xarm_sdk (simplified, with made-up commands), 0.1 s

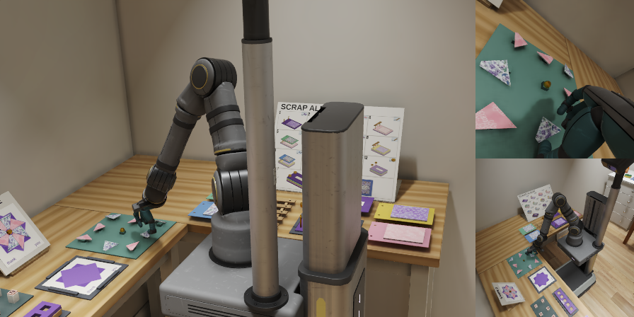R 413 -140 23, 0 0 -100, 86 -51 0, 27, tips 13 12 91, 13 67 92, 5 37 63. Base. Camera -411 1059 734, 38 -86 -34, -92 -39 -5
arm.set_servo_cartesian([412.6, -140.2, 22.8, -179.8, 0.1, 59.2])
arm.set_gripper_position(289)
arm.move_thumb(13.1, 12.0, 90.9)
arm.move_index(12.9, 67.4, 91.7)
arm.move_middle(5.2, 36.7, 62.9)
base.move(0.0, 0.0, 0.0)

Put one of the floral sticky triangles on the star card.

arm.set_servo_cartesian([413.1, -139.0, 9.7, -180.1, 0.3, 58.7])
arm.set_gripper_position(290)
arm.move_thumb(13.2, 11.5, 91.2)
arm.move_index(12.9, 67.5, 91.7)
arm.move_middle(5.2, 37.3, 62.4)
base.move(0.2, 0.0, 0.0)
